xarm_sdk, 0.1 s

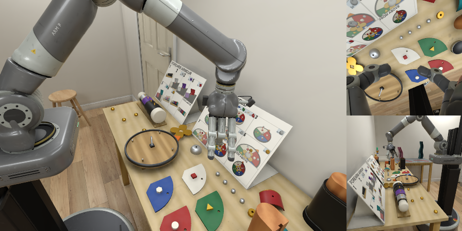R 643 -76 231, -1 0 -100, -39 -92 0, 55, tips 0 -40 163, 30 125 157, 0 38 165, -30 125 157. Base. Camera 330 -549 657, 25 81 -53, 96 -30 0
arm.set_servo_cartesian([643.2, -75.6, 230.9, 179.9, 0.8, -22.7])
arm.set_gripper_position(304)
arm.move_thumb(0.0, -39.8, 162.5)
arm.move_index(30.3, 124.9, 156.6)
arm.move_middle(0.0, 38.0, 164.7)
arm.move_ring(-30.3, 124.9, 156.6)
base.move(0.0, 0.0, 0.0)

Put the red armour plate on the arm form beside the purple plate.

arm.set_servo_cartesian([656.8, -136.3, 239.7, 180.2, 0.4, -26.2])
arm.set_gripper_position(305)
arm.move_thumb(0.0, -39.9, 162.2)
arm.move_index(30.3, 125.8, 156.5)
arm.move_middle(0.0, 38.1, 164.6)
arm.move_ring(-30.3, 125.0, 156.5)
